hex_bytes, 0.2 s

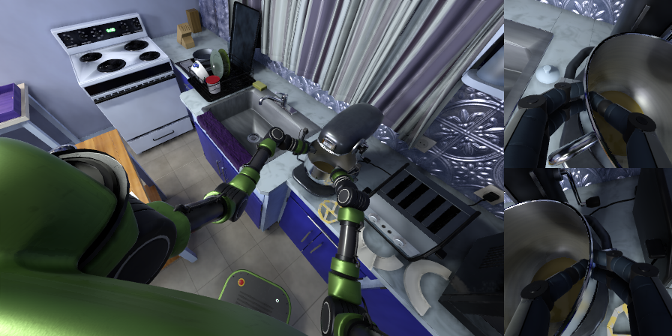R 420 687 451, 58 58 58, 63 13 -76, 0, tips 0 -4 143, 12 10 146, -12 9 145. L 288 689 608, 67 57 47, 65 -15 -75, 0, tips 0 5 143, 12 -9 145, -12 -9 146. Base. Head 23 55. Camera 1786, 0 82 57, 100 0 0

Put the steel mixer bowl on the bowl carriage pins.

7EB80580F800800800FEE8008008008008008008008008007E97F980C800800800FFF800800800800800800800800800800800800800800
